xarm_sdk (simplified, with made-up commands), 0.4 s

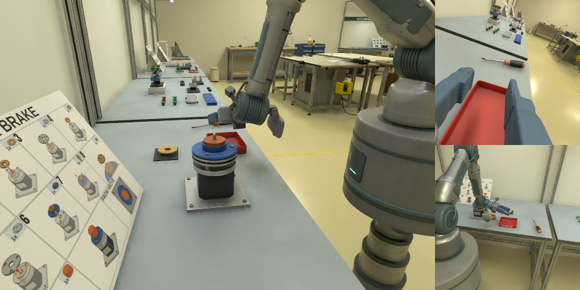R 564 -62 110, 34 -86 -37, -93 -38 3, 55. Base. Camera 437 813 376, 18 -91 -38, -98 -19 0
arm.set_servo_cartesian([564.1, -61.8, 110.3, 175.6, -68.1, -63.7])
arm.set_gripper_position(522)
base.move(0.0, 0.0, 0.0)

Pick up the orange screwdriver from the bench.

arm.set_servo_cartesian([549.8, -137.7, 100.8, 177.6, -54.0, -90.3])
base.move(-0.2, -0.1, 0.0)
